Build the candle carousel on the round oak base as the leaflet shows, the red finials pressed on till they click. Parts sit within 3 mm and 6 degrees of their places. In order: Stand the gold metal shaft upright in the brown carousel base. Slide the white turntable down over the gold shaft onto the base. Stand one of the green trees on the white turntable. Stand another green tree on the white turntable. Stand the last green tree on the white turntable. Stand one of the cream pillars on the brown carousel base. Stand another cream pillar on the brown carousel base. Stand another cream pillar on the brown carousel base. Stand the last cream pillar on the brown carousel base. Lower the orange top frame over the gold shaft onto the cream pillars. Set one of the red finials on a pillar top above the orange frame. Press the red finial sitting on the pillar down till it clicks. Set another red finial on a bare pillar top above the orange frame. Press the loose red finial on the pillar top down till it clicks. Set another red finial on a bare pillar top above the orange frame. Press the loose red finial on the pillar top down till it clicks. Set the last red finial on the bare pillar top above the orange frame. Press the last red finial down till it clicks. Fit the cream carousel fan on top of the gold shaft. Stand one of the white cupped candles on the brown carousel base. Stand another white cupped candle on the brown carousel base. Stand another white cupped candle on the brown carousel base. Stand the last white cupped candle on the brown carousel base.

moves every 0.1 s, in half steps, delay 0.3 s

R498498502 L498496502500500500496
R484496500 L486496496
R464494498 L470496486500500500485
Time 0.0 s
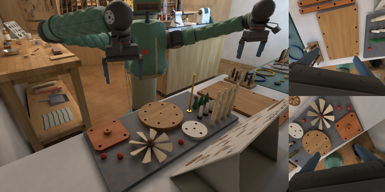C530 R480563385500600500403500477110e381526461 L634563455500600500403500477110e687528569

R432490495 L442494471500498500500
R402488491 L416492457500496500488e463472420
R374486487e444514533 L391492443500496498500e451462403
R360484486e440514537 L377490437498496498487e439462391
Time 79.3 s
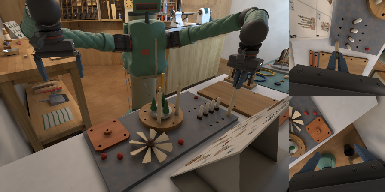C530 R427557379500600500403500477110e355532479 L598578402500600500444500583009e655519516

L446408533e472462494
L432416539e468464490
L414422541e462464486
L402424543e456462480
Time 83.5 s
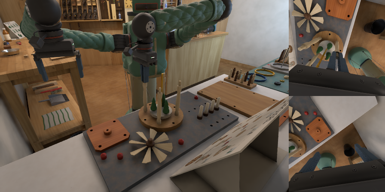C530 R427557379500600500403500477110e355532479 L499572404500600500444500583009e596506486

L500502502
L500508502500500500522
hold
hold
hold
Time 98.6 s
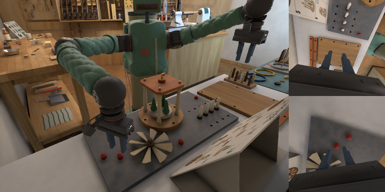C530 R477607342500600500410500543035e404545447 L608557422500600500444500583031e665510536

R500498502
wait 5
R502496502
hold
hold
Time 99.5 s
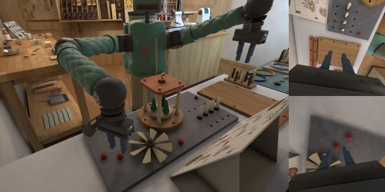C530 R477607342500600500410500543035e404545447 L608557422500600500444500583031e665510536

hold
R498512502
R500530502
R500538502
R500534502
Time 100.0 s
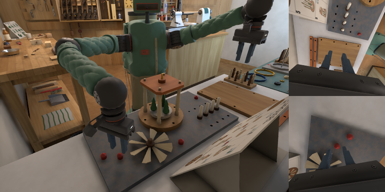C530 R477607342500600500410500543035e404546447 L608557422500600500444500583031e665510536

R498522502
R498512502
R500504502
hold
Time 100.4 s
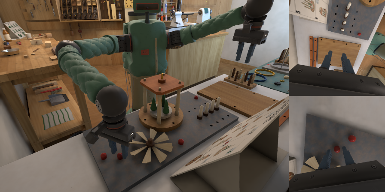C530 R477615342500600500410500543035e404549446 L608557422500600500444500583031e665510536

hold
R498498504500500500465
hold
hold
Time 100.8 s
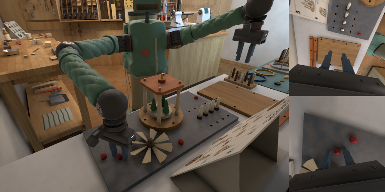C530 R477616342500600500410500543035e404550446 L608557422500600500444500583031e665510536

R500496502
hold
hold
hold
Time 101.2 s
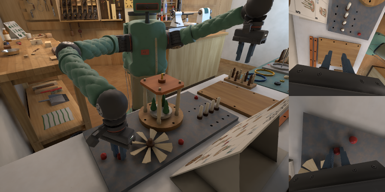C530 R477616342500600500410500543020e404550446 L608557422500600500444500583031e665510536

R500478504
R506456508
R522432526500504500500e520474498
R540418548500510500500e514464502
R555406565500512500500e512458504
R565398573500512500500
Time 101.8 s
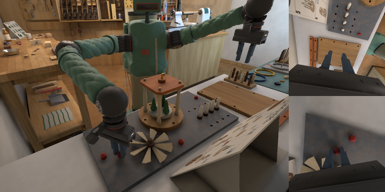C530 R478611343500600500410500544020e404546447 L608557422500600500444500583031e665510536

R565398573500514500500
R565398573502514500500
R567398575502514500500
R567398575502514500500e536452504
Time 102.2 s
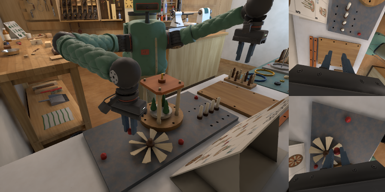C530 R490592356500600499414500551020e403534449 L608557422500600500444500583031e665510536

R563404573500512500500e538452504
R559410569500512498500e536458504
R547432556500510498500
R534454542502508500500
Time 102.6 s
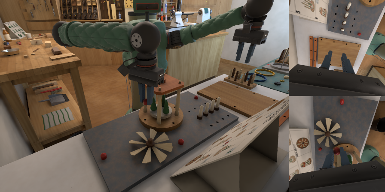C530 R504571371500600500420500560020e406523452 L608557422500600500444500583031e665510535

R518492524502504500500
R506518510
R498526504
R496516502
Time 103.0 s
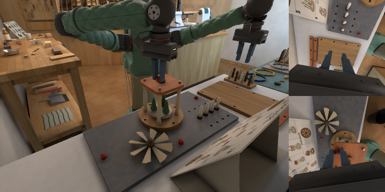C530 R514559382500600500424500565020e409517453 L608557422500600500444500583031e665510535

R498504502
hold
hold
hold
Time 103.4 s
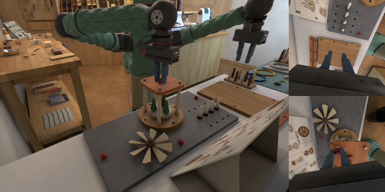C530 R514564382500600500424500565020e408519452 L608557422500600500444500583031e665510536

hold
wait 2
R496498502
hold
hold
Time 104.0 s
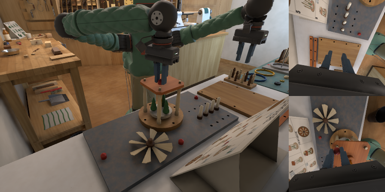C530 R514564382500600500424500565020e408519452 L608557422500600500444500583031e665510536

hold
R498510502
R496520502
R496522500
R498512502
R498506504
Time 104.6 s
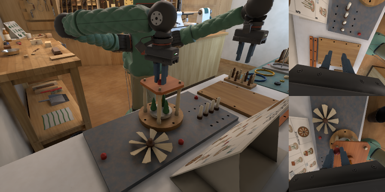C530 R514565382500600500424500565020e408521452 L608557422500600500444500583031e665510535

R498506504
hold
hold
R498506500
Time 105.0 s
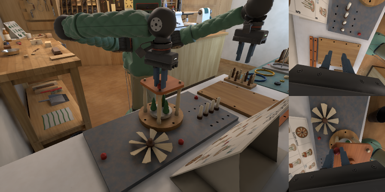C530 R514568382500600500424500565020e407522452 L608557422500600500444500583031e665510535

hold
hold
R498498502
R498492502
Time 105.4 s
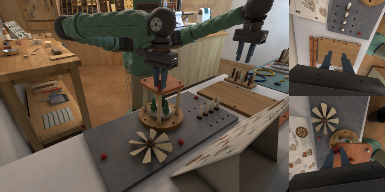C530 R514568382500600500424500565020e407522452 L608557422500600500444500583031e665510535

R498488502
R498486504
R498488504
hold
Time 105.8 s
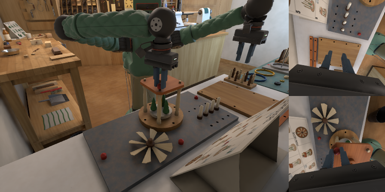C530 R514568382500600500424500565020e408521452 L608557422500600500444500583031e665510535

hold
hold
hold
hold
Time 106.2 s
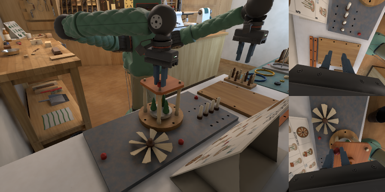C530 R514566382500600500424500565020e408521452 L608557422500600500444500583031e665510536

R498500502
R498504502
R498508502
R498508502
R498506502
R498504502
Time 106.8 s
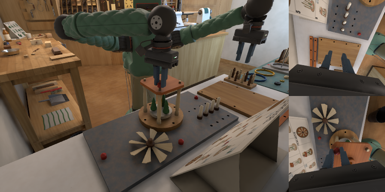C530 R514567382500600500424500565020e408522452 L608557422500600500444500583031e665510536

R498502502
hold
hold
hold
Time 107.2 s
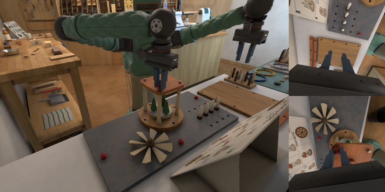C530 R514569382500600500424500565020e407522452 L608557422500600500444500583031e665510536

R498500502
R498504502500500500510
R498502502500500500506
hold
hold
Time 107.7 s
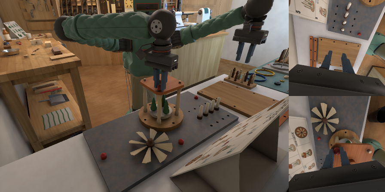C530 R514570382500600500424500565020e407523452 L608557422500600500444500583031e665510536

R498494502e514500496
R498480502
R498466502
R498474504
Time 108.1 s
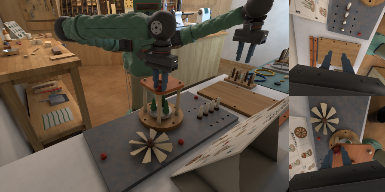C530 R514570382500600500424500565026e407522452 L608557422500600500444500583031e665510536

R498488502
hold
hold
R496498502500500500483
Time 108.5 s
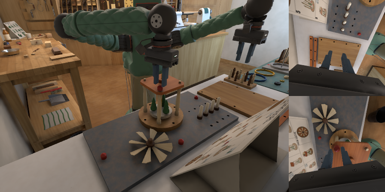C530 R514565382500600500424500565026e408520452 L608557422500600500444500583031e665510536

hold
hold
hold
hold
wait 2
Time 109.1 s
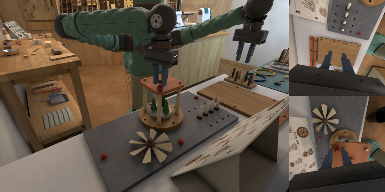C530 R514565382500600500424500565026e408520452 L608557422500600500444500583031e665510536

hold
R498498502
R498506502
R498516502
R498516502
R498520502
